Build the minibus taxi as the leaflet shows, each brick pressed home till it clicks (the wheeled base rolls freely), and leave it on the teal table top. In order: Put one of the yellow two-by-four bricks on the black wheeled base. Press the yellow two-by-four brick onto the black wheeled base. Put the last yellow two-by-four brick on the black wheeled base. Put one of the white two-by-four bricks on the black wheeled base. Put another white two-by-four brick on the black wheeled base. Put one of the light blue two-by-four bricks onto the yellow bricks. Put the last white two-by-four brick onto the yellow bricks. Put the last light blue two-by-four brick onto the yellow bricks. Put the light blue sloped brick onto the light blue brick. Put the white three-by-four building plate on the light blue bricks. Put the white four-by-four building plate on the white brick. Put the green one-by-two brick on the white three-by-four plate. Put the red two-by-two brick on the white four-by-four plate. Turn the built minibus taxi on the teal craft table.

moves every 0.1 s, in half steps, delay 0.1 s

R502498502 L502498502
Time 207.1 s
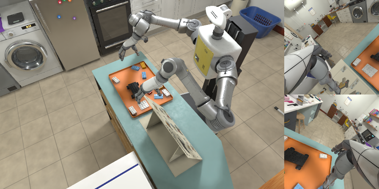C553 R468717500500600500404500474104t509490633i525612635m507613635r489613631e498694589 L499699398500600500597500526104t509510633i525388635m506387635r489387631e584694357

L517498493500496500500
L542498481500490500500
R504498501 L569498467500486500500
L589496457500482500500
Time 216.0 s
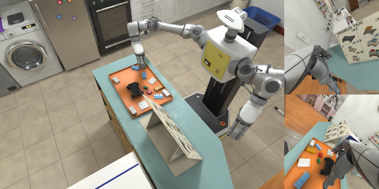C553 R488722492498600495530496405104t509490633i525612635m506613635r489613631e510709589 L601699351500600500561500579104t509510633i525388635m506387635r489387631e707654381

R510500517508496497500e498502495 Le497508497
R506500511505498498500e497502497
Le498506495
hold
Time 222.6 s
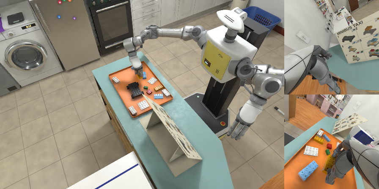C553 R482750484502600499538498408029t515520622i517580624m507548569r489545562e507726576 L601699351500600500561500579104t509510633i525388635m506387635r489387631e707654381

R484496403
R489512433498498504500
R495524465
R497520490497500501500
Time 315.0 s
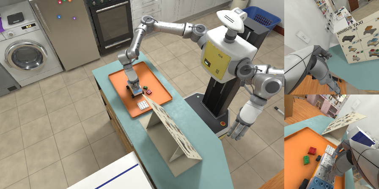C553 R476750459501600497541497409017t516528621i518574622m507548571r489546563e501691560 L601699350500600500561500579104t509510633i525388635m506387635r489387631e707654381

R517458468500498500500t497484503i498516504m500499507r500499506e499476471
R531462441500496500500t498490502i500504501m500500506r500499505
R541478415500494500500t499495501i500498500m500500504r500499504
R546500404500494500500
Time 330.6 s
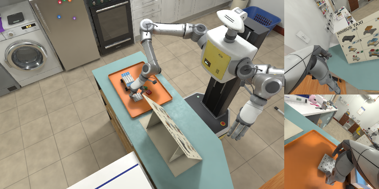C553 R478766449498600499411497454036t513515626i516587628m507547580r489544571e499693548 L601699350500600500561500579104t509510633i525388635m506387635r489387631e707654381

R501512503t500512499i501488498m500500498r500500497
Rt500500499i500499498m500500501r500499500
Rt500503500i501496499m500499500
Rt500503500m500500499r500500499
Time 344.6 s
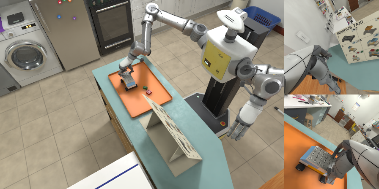C553 R458750488499600499409499460028t515520622i517581623m507548570r489546562e510681583 L601699350500600500561500579104t509510633i525388635m506387635r489387631e706654381

hold
hold
R502498501t500505499
Rt500503500i500497500m500499502r500499502
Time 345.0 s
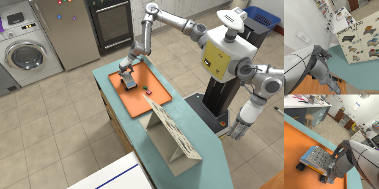C553 R459750488499600499409498460028t515521622i517582623m507548570r489546562e510681583 L601699351500600500561500579104t509510633i525388635m506387635r489387631e707654381

R501496503t499498503i500501503m500500506r500499506
Rt499494503i500505504m500501508r500498509
Ri500506504m500500507r500499506
R502496501t499494502i500506503m500499505r500499504
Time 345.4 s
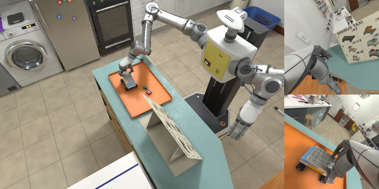C553 R459750488499600499409498459032t514518625i517583626m507548576r489544569e510680583 L601699351500600500561500579104t509510633i525388635m506387635r489387631e707654381

R498486499500498500500i499506502
R497476497499494502500t500499501r500500501e503482497
R501478498i500500499e503486499
Ri500498499
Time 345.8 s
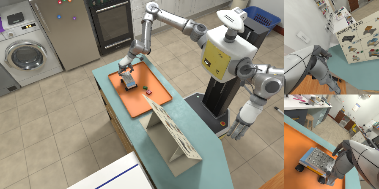C553 R458746488498600499410497457038t513514627i516589629m507547580r489543572e511678583 L601699351500600500561500579104t509510633i525388635m506387635r489387631e707654381

hold
hold
hold
hold
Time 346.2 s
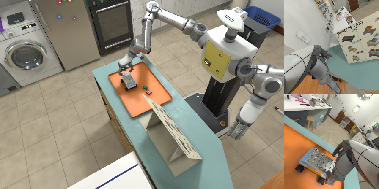C553 R458746488498600499410498457036t513515627i516587628m507547580r489543572e511678583 L601699351500600500561500579104t509510633i525388635m506387635r489387631e707653381

Rt501503497i500496497
Rt501506496i500495496
R501500503t501503496i500495496
R501504503t501502498i501496499
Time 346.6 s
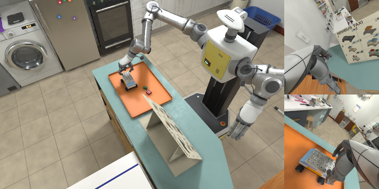C553 R458746488498600499410498457029t514519623i516582624m507547580r489543572e511678583 L601699351500600500561500579104t509510633i525388635m506387635r489387631e707653381

R501508503i500496500
R502510501t500502500i500497500
R502506501t500502500i500498500
Rt500504500
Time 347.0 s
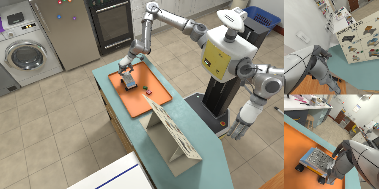C553 R458748488498600499410498457026t515520622i517578624m507547580r489543572e511679583 L601699351500600500561500579104t509510633i525388635m506387635r489387631e707653381

hold
Rt500500499i500499500
R502502501t500501500i500500499
R502520501i500501500
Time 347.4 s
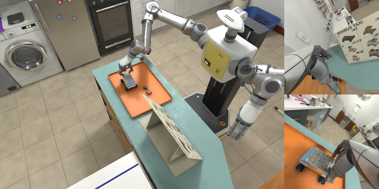C553 R458748488498600499410498457024t515522622i517577623m507547580r489543572e511679583 L601699351500600500561500579104t509510633i525388635m506387635r489387631e707653381

R499538502i500501500
R499542502502500494500
R498552504506500490500
R497554503507500488500t500503501i500497501m500500499r500500498
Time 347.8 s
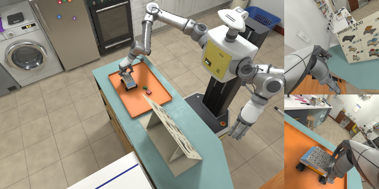C553 R458750487500600499410499457024t515523620i517578621m507547580r489543572e509681582 L602699351500600500561500579104t509510633i525388635m506387635r489387631e706653381

Rt500505502i500496502m500500496r500500497
R500552511499500508500t500505502r500500497
R504550512493500521500m500500497r500500497
R503550510494500515500m500500497r500500497
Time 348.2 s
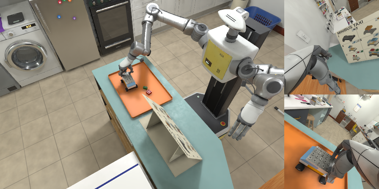C553 R459750487494600497410493457017t516527618i518573622m507547576r489543568e510683584 L602699351500600500561500579104t509510633i525388635m506387635r489387631e706654381

R495546507499500502500t500501503i500500501m500500497r500500497
R492524503505500493500t499499503i500501500m500500497r500501497e497494490
R490502503508502492500t499497504
R493496501504500495500t499497503i500503501m500501500r500501500
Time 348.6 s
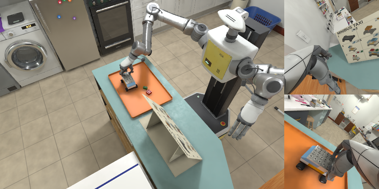C553 R459750488498600498410497457016t516527620i518573622m507547573r489544564e510680583 L602700350500600500561500579104t509510633i525388635m506387635r489387631e706654381

Rm500500502r500500502
Rm500500503r500500503
Rt499499501m500500503
Ri499502501r500500502
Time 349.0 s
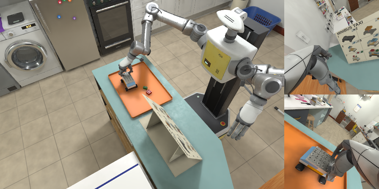C553 R458750488498600499410498457018t516527621i518575623m507547575r489544567e510680583 L601699351500600500561500579104t509510633i525388635m506387635r489387631e707654381

R501502503m500500502
Rr500499502
Rm500500502
hold
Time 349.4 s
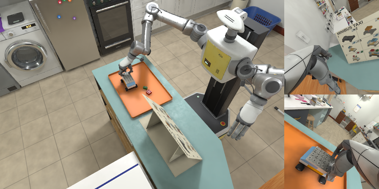C553 R458750488498600499410498457019t516527622i517576623m507547578r489543569e510680583 L601699351500600500561500579104t509510633i525388635m506387635r489387631e707654381

R496498509506502492500t500498501
R489492515511502479500
R493492512508500480500t500499500m500500502r500500502
R498498506504498491500t500499500i500502501
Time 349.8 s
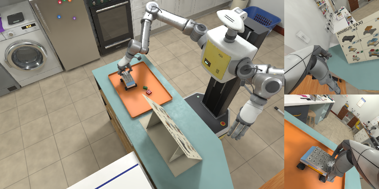C553 R457749490509600504410510458021t515525622i517576623m507547579r489543570e510677580 L601699351500600500561500579104t509510633i525388635m506387635r489387631e707654381

R501510503t500499500
R502524501
R503534503
R502544505i499503503
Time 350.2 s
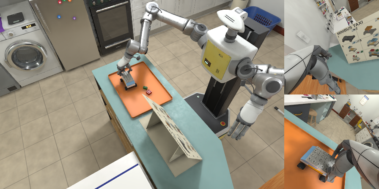C553 R457750489508600503410509457021t515524622i518575620m507547580r489543571e509678580 L602699351500600500561500579104t509510633i525388635m506387635r489387631e707654381

R504544506i499503503
hold
R504526510t500499501i499505505
R504502510i498505506e502488496
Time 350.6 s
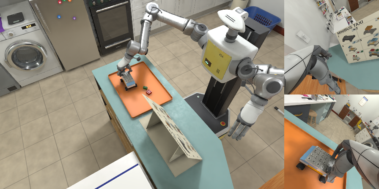C553 R457751489508600503410509456020t516525621i518574618m507547580r489543571e509679580 L602699350500600500561500579104t509510633i525388635m506387635r489387631e706654381

R505492509i498505507
R506488507i498506506
R505490504i498508505
hold
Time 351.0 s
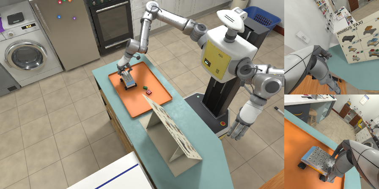C553 R457748490509599504410510457023t515524622i516579625m507547580r489543571e510676580 L601699351500600500561500579104t509510633i525388635m506387635r489387631e707654381

hold
Ri499504501
hold
Ri499503501
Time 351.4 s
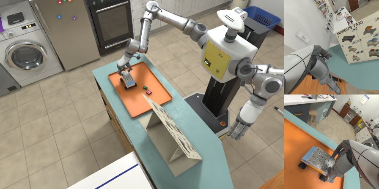C553 R457748490509599504410510457024t515524622i516581626m507547580r489543571e510676580 L601699351500600500561500579104t509510633i525388635m506387635r489387631e707654381

Ri499502500
hold
Ri500501499
Ri500500499
Ri500499498
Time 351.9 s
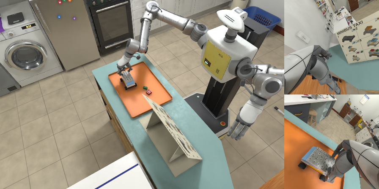C553 R457748490509599504410510457025t515524622i516581625m507547580r489543571e510676580 L601699351500600500561500579104t509510633i525388635m506387635r489387631e707654381

Ri500498498
hold
Rt500501500i500498500
R499496508498500504500t501504500i501495500
R495492517496502509500t501505500
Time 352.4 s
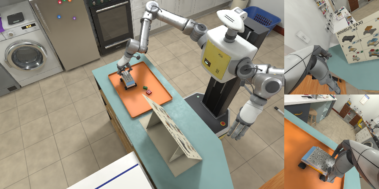C553 R457748490509599504410510457023t515524622i517578624m507547580r489543571e510676581 L601699351500600500561500579104t509510633i525388635m506387635r489387631e707654381

R495492522495502513500t501505500i501495500
R495496522495500513500t501505500i501495500
R498504514494500508500i500495500
R500510506t500505499i500495498m500500499
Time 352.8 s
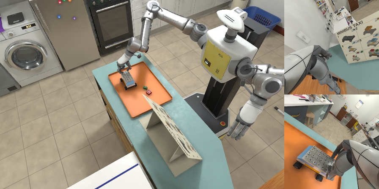C553 R455747494501600501410501457013t516530622i518572624m507547580r489543571e513678586 L601699351500600500561500579104t509510633i525388635m506387635r489387631e707654381

R501512503t500501500i500499500m500499500
R502512501t500503499i500497499
R502516501506500502500t500499500i500500501m500500501
R503520499509500504500
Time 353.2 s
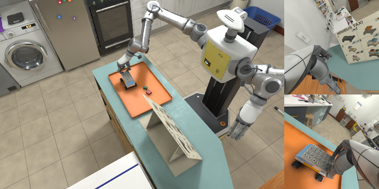C553 R455750494500600500409500458008t517533621i518568623m507546580r489543571e512679586 L601699351500600500561500579104t509510633i525388635m506387635r489387631e707654381

R502532501512500498500t500499501
R499546502513500490500t499497502i499502502
R498548504512500487500t500501501i500499501m500500499
R500548506508500490500t500505500i500496501m500500497r500500497
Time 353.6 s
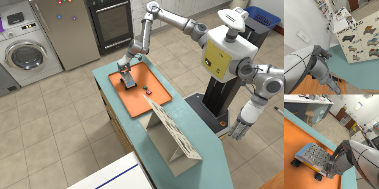C553 R455751493501600507410503457008t517532621i519566620m507547580r489543571e510679581 L602699351500600500561500579104t509510633i525388635m506387635r489387631e706654381

R502548512500500506500t501511498i501493499m500500496
R507546516491500522500t501517495i501490499r500500497
R509544515492498518500t501518496i501490499m500500497r500500497e505528524
R504544510500500506500t501517497i502489497m500500497r500500497
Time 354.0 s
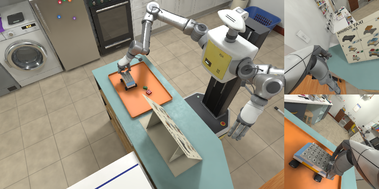C553 R455751493491600503410493457008t517533620i519566620m507547576r489543568e511681586 L602699351500600500561500579104t509510633i525388635m506387635r489387631e706654381

R500530506503500493500t501513498i502489497m500500497r500500497
R497510507505502483500t500510499i501491498m500500497r500501497
R497500507503502486500t500506500i501494500m500500497
R500496504500500494500t500505499i500495500m500501498r500501499
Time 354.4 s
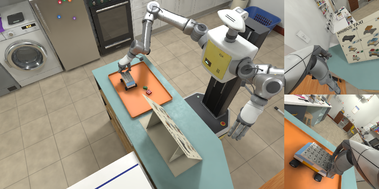C553 R455750494497600504409499458007t517534621i519566621m507547572r489544564e511679584 L601700350500600500561500579104t509510633i525388635m506387635r489387631e706654381

R502490505t500506499r500501499
R503486503498500499500t500504499i500499500r500501500
R504486502t499494502i499507503m500499509r500498507
hold
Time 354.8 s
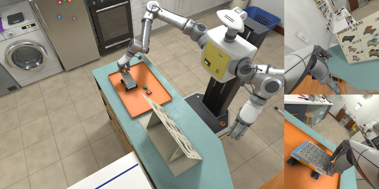C553 R455749494499600503409500458000t518539620i519563621m507548571r489545563e512678585 L601699351500600500561500579104t509510633i525388635m506387635r489387631e707653381

Rr500499506
Rr500500503
hold
R513492495500506500500t499497500i499503500r500500501
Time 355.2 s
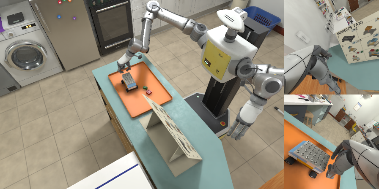C553 R455748494499600503409500457010t517532622i518569624m507547580r489543571e512678585 L601699351500600500561500579104t509510633i525388635m506387635r489387631e707653381

R531478482499518502500t499493500i499507500
R555476466499530502500t499490500i499510500
R575484453497542501500t499491500i499508500
R586494444497550501500e471488423
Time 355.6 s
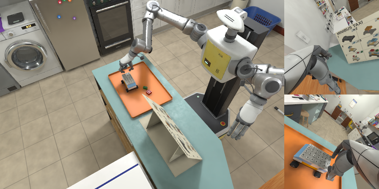C553 R464745489498600502404499473022t515524622i517578624m507547580r489543572e510676580 L601699351500600500561500579104t509510633i525388635m506387635r489387631e707653381

R589498441500552500500e469484403 L502498501
R591500442500552500500e471484391
R593506443500552500500
R581526449500546500500
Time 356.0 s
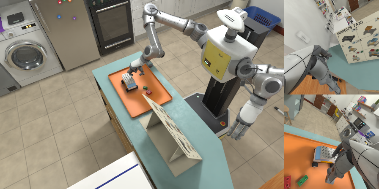C553 R482745477498600500401498511027t515521622i517580624m507547580r489543572e504673559 L601699351500600500561500579104t509510633i525388635m506387635r489387631e707653381

R562554460500536500500
R540566477501524498500
R518558492
R506538500
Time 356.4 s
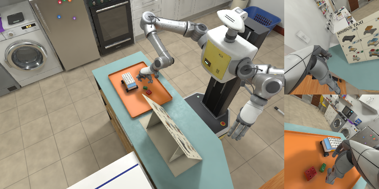C553 R494756469498600500406498534027t515521622i517580624m507547580r489543572e501680544 L601699350500600500561500579104t509510633i525388635m506387635r489387631e707653381

R503516503500500500500
hold
hold
hold
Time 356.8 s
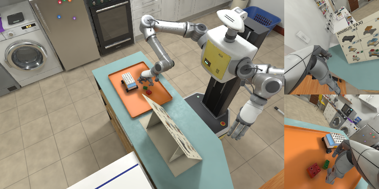C553 R494759470498600501406498534027t515521622i517580624m507547580r489543572e501682543 L601699351500600500561500579104t509510633i525388635m506387635r489387631e707653382

hold
hold
R498498504
hold
hold
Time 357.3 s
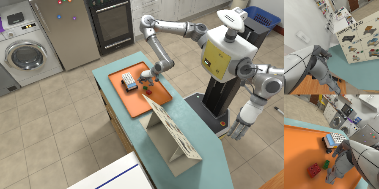C553 R494759470498600501406498534027t515521622i517580624m507547580r489543572e501682543 L601699350500600500561500579104t509510633i525388635m506387635r489387631e707653381

R501500503
hold
R501502503e501496498
R500518500
R496534498
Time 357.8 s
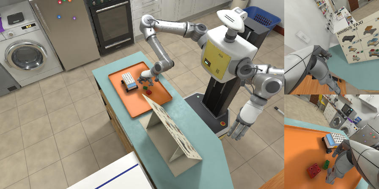C553 R494761469499600501406498534027t515521622i517580624m507547580r489543572e501682543 L601699351500600500561500579104t509510633i525388635m506387635r489387631e707654381

R496538500
R499532502
R501518503
hold
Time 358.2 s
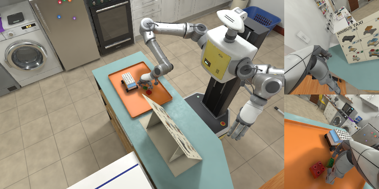C553 R493768469499600501406498534027t515521622i517580624m507547580r489543572e500687541 L601699350500600500561500579104t509510633i525388635m506387635r489387631e707654381

hold
hold
R501500503t500502500i500498500
R501502503t501505500i501495500
Ri501495500
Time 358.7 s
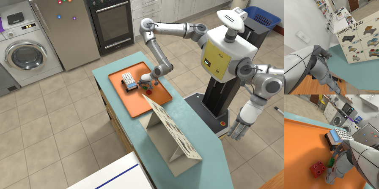C553 R493768469499600501406498534025t515521622i517579624m507547580r489543572e500687541 L601699350500600500561500579104t509510633i525388635m506387635r489387631e707654381

Rt501505500i501495500
Rt501504500i501495500
R501494503t500504500i500495500
R501466503t500501500i500498500
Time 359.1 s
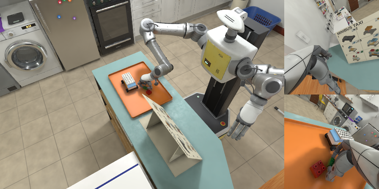C553 R493768469499600501406498534017t516527622i518573624m507547580r489543572e500687542 L601699350500600500561500579104t509510633i525388635m506387635r489387631e707654381

R498434504t500510498i501490496m500500499r500501498e508456512
R487412505500490500500t502521493i504480490m500500497r500500497e513442527
R472404506500476500500t503529489i506474485m500500496r500500497e516442545
R452426511500460500500t502527489i505475486r500500497
